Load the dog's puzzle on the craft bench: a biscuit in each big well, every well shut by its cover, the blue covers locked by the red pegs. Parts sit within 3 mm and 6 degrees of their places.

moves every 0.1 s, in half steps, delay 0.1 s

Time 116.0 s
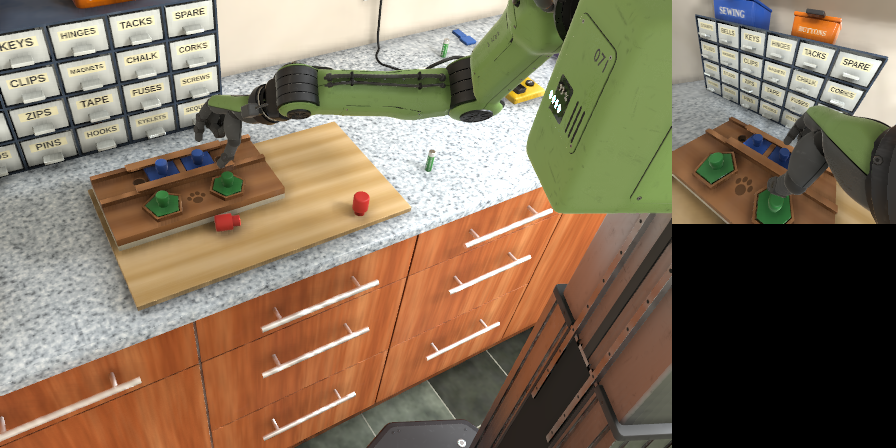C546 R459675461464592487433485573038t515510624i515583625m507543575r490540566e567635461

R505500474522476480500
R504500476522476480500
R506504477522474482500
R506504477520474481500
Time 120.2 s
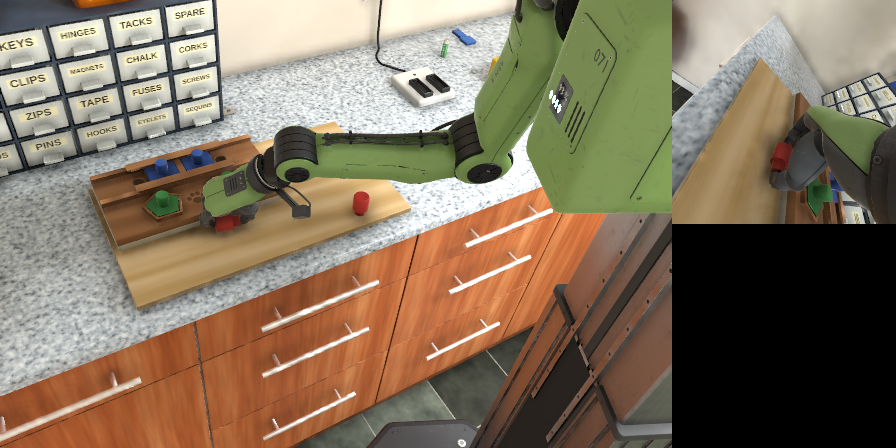C546 R468696437490592537404500473027t515517624i515575625m506543574r490540566e568646437

Rt501512498i501488498
Rm500500497r500500497
Rt500511498i501488498m500500497r500500497
Rm500500497
Rm500500497r500500497
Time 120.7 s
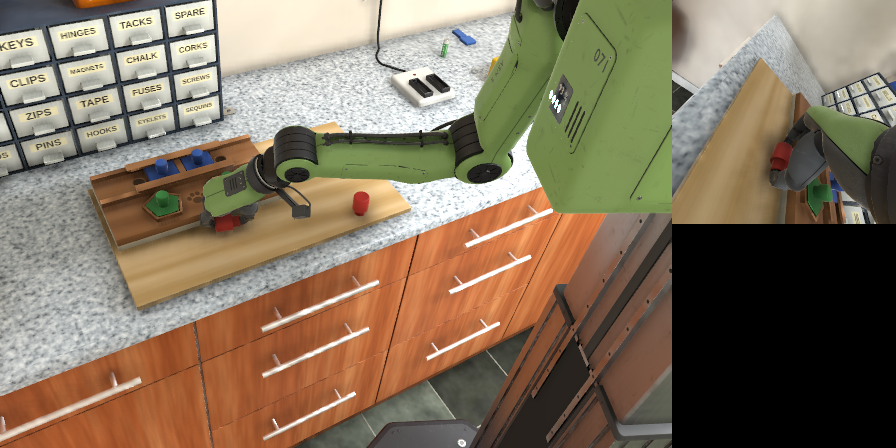C546 R468696437490592537404500473024t515519624i515573625m506543569r490541562e568646437

Rm500500497r500500497
hold
R500492498i501489498m500500497r500501497
R500480498500502500500
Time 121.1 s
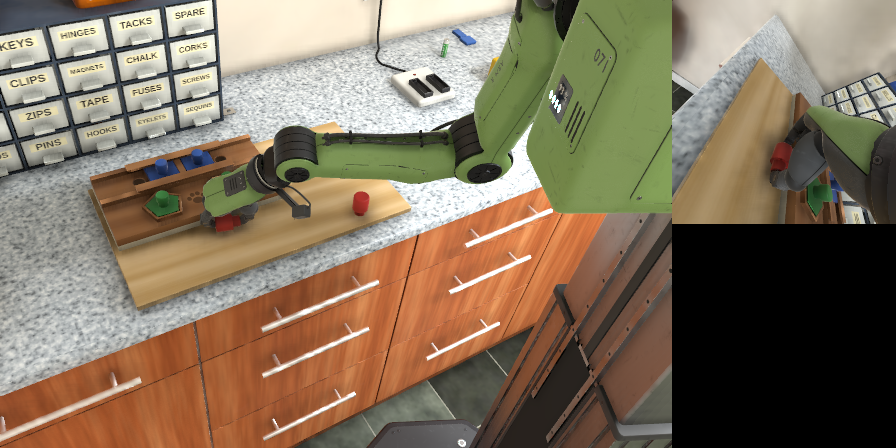C546 R468696437490592537404500473024t515519624i515573625m506543566r490541558e568646437

R505464505500504500500
R516450515502506502500m500501498r499501499
R533448530501508504500
R556458551503510505500
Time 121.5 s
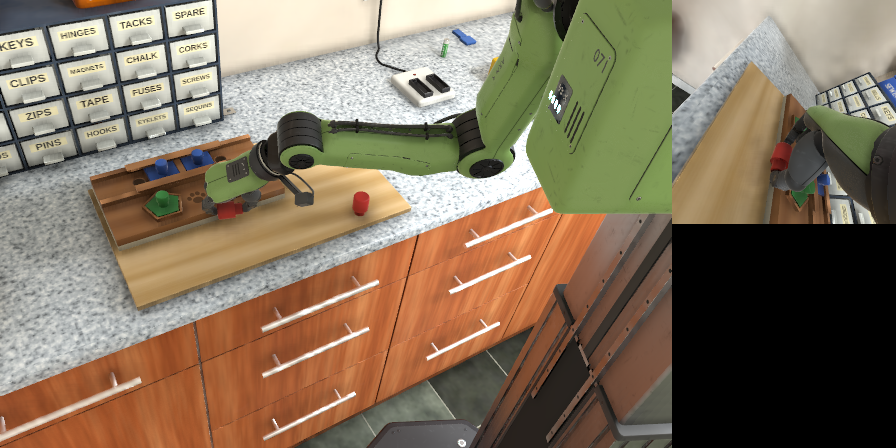C546 R470688439490592537403499476025t515519624i515573625m506544563r490542556e570645439

R571472566505506505500
R578484573507502507500
R580494573507494505500
R580500573508488501500
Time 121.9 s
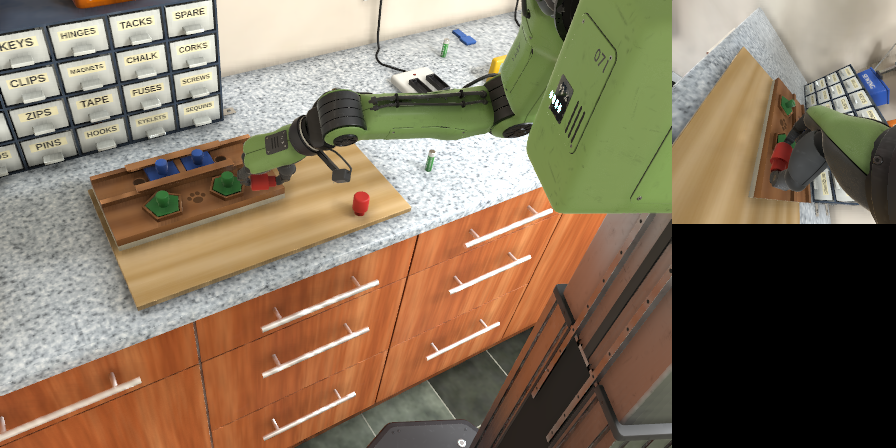C546 R485682453487590541402495479025t515519624i515573625m506544563r489542556e583638456

R578508573509480497500
R575516570510472492500
R566532563508470489500
R554546548504474491500
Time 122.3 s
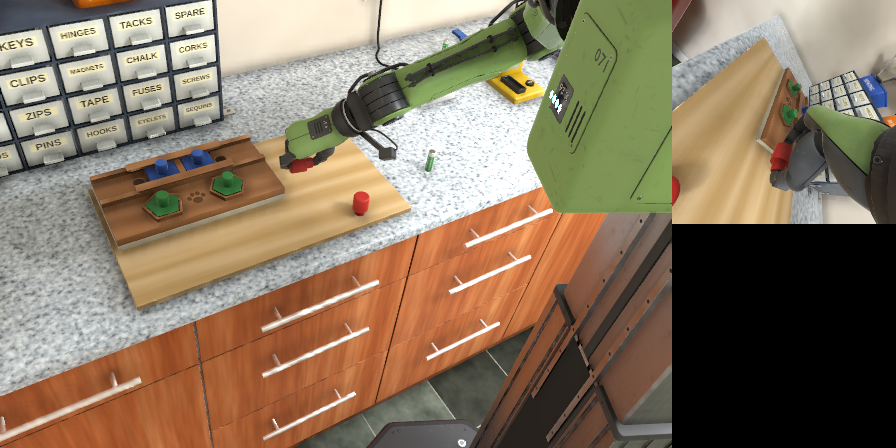C546 R501684468482588544407500464025t515519624i515573625m506544563r489542556e593615480

R537550531501482496500
R518544513500490502500
R506534503499494504500
R502520500499496504500
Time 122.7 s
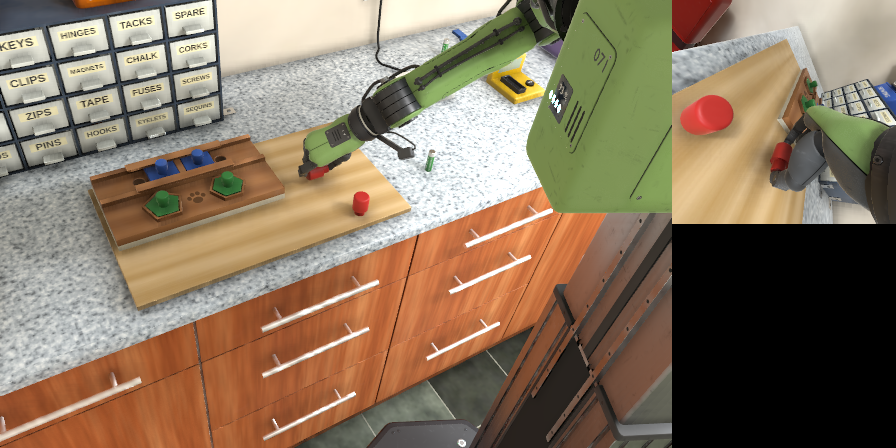C546 R507695473478588542412500453025t515519624i515573625m506544563r489542556e597611482

hold
R500502500
hold
hold
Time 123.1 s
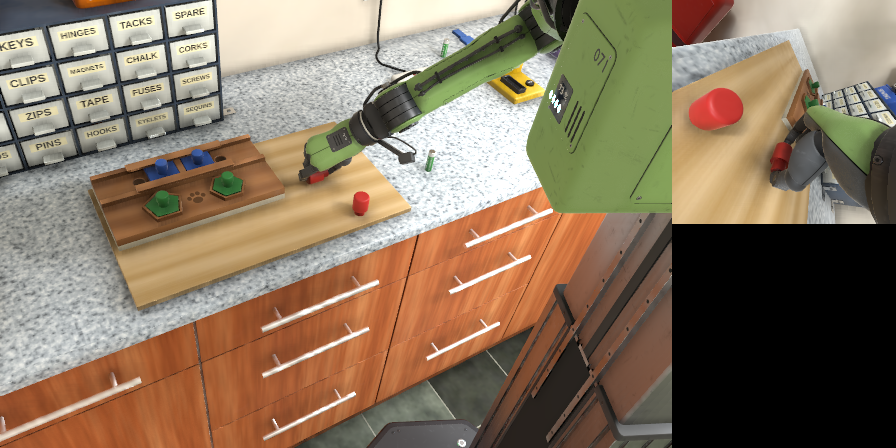C546 R507696473477588542412500452025t515519624i515573625m506544563r489542556e597612481

hold
R500500500
Rt500508499i501491499m500501500r500501500
Rt500503500i500497500m500501500r500501500
Rt500499500i500501500m500499500r500499500
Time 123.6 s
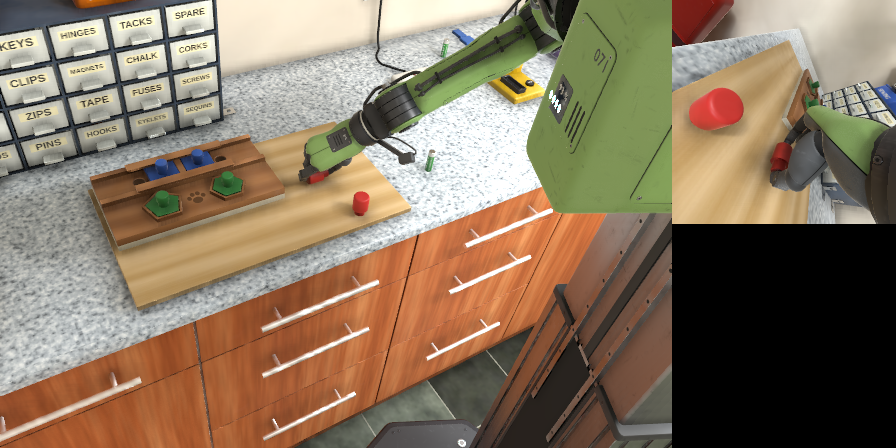C546 R507696473477588542412500452026t515519624i515574625m506545563r489543556e597612481

Rt500498500i500502500m500499500r500499500
Rt500497500i500503500
Rt500496500i500504500
Rt500494500i500507500m500499505r500499504
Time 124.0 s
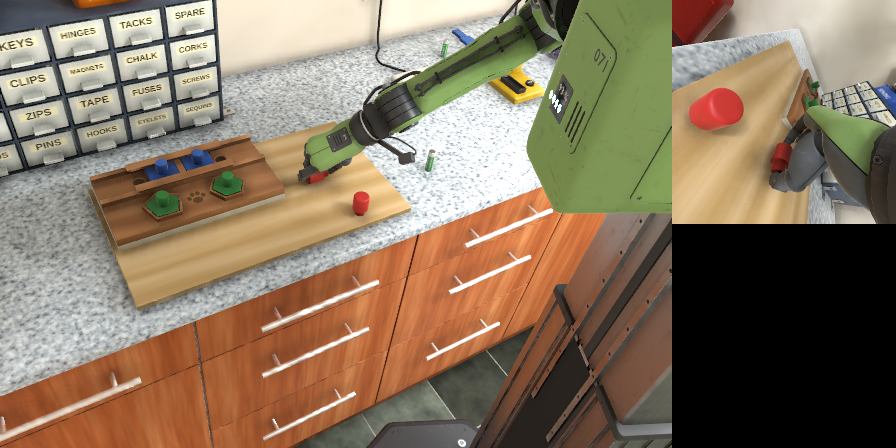C546 R507696473477588542412500452029t515516624i515576625m506544563r489542556e597612481

Rm500499507r500499505
Rm500499507r501499505
Rm500500506r501499506
R500498500t500506500i500496500m500501505r500499505
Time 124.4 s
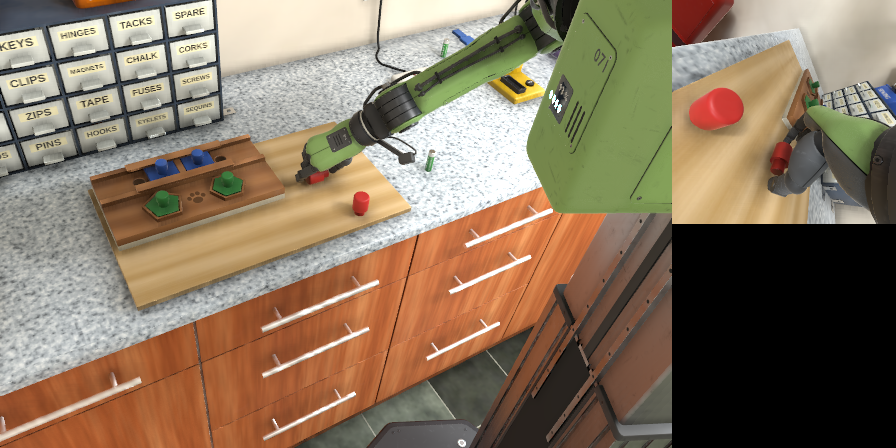C546 R507696473477588542412500452037t515511624i515582625m506543570r490541561e597612481

R501486496500502498500i500495500
R501472494501504494500i500495500
R503460494499514492500
R505456495500524490500t501506499i501493499m500500498r500500499
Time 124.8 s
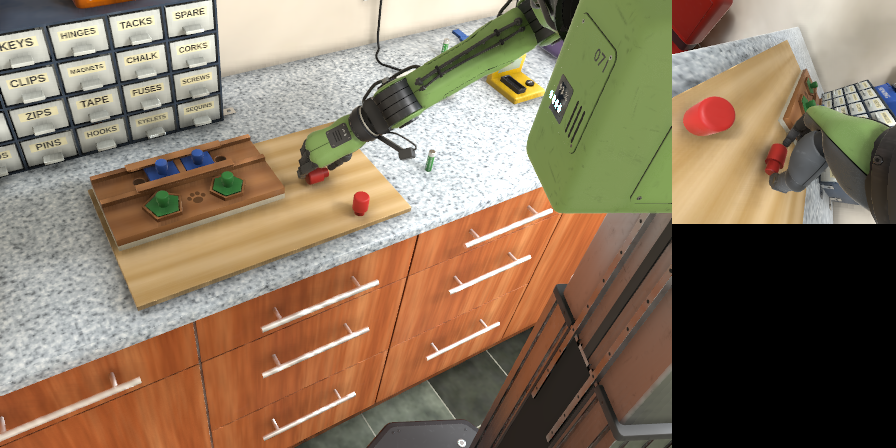C546 R507692473480588543411502454029t515517624i515578625m506544574r490540566e596610483

R509458497502532490500t501500500i500498500m500500501r500500501
R514466501502536490500t501504500i501494500m500500499r500500499
R517474505501538492500t500498501i500502501m500500501r500500501
R519480509501538494500i500502500
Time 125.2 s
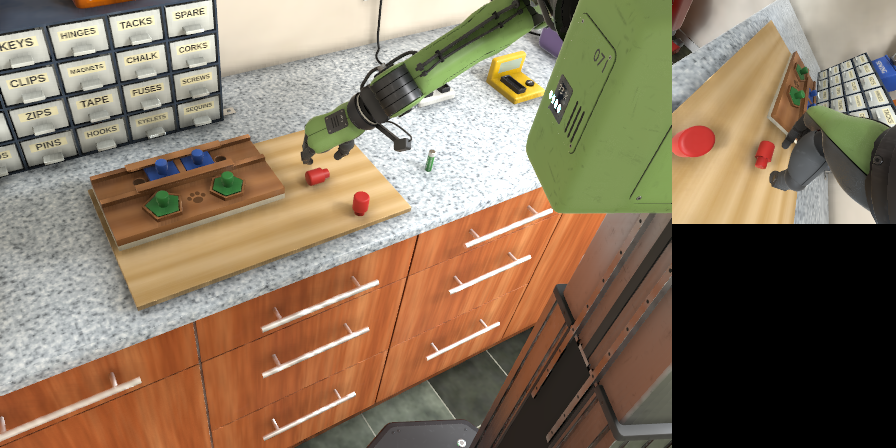C546 R510684473498589546403509479024t516520624i516573625m506544573r490540565e593605487

R518484511501538496500
R520488512501538496500
R520492512503538496500
R520492514502538498500
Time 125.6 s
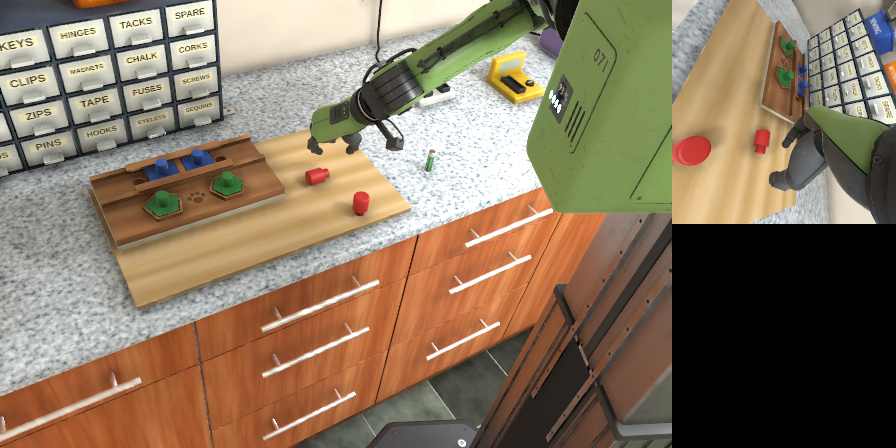C546 R515681475511588545401511503027t515518625i515576625m506544574r490540566e593605487

R520494514502538498500
R521496516502538498500
R522498514502538500500
R521498516504538501500
